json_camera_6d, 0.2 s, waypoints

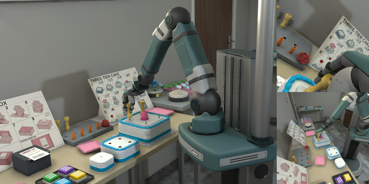R -47 91 1692, -3 93 36, -56 -31 76, 10, tips 15 33 124, 23 59 125, 6 58 126. Base. Camera 1413, -5 -97 -25
{"arm": {"position": [-0.047, 0.091, 1.692], "rotation": [-0.825, 0.181, -0.535, -0.564, -0.314, 0.764], "gripper": 0.010, "thumb": [0.015, 0.033, 0.124], "index": [0.023, 0.059, 0.125], "middle": [0.006, 0.058, 0.126]}, "base": [0.000, 0.000, 0.000]}

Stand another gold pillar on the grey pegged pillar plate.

{"arm": {"position": [-0.047, 0.097, 1.694], "rotation": [-0.825, 0.181, -0.535, -0.564, -0.314, 0.763], "gripper": 0.000, "thumb": [0.015, 0.038, 0.123], "index": [0.023, 0.056, 0.125], "middle": [0.006, 0.056, 0.125]}, "base": [0.000, 0.000, 0.000]}
